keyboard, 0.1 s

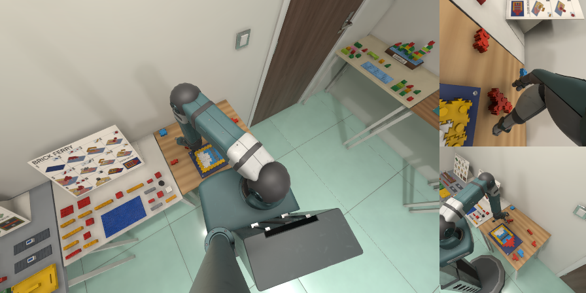R -212 944 467, 14 89 43, -97 5 22, 94, tips 15 -7 124, 21 102 125, 4 101 126. Base. Camera 994, 0 91 42, 100 0 0

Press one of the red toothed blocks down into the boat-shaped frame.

> a1 r1 w1 k5 e7 j2 z2
